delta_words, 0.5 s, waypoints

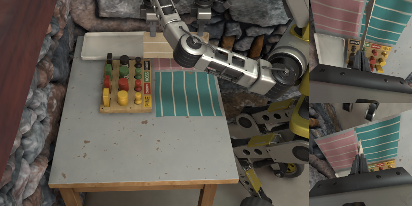R 172 790 1089, 0 100 0, -1 0 -100, 2. L -8 790 1089, 0 100 0, 0 0 -100, 2. Base. Camera 1004, 0 74 68, 100 0 0

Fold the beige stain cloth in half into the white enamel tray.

R tipaway 0 close 2 L right 0 open 2 B512500500
